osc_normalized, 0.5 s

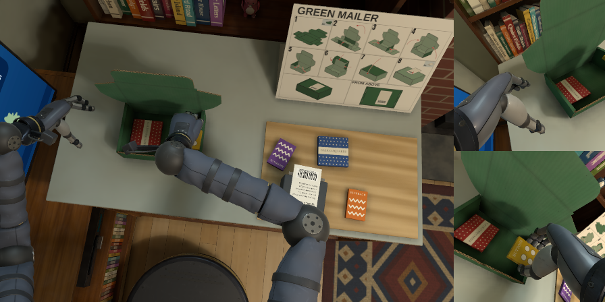R 605 23 282, 0 0 -100, 100 1 0, 49, tips 15 13 125, 21 78 126, 4 77 126, -12 77 121, -28 73 109. L 604 295 288, -2 -34 -94, -100 7 0, 93, tips 15 8 124, 21 -98 126, 4 -102 126, -12 -103 122, -28 -100 105. Base. Camera 351 -127 1214, 24 3 -97, 11 -99 0

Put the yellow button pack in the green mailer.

[0.052, 0.203, -0.080, 0.000, 0.000, 0.000, 0.28, 0.000, 0.000, 0.000, 0.000, 0.000, 0.000, 0.000, 0.000, 0.000, 0.000, 0.000, 0.000, 0.000, 0.000, 0.000, 0.000, 0.000, 0.000, 0.000, 0.000, 0.000, -0.95, 0.000, 0.000, 0.000, 0.000, 0.000, 0.000, 0.000, 0.000, 0.000, 0.000, 0.000, 0.000, 0.000, 0.000, 0.000, 0.000, 0.000, 0.000]
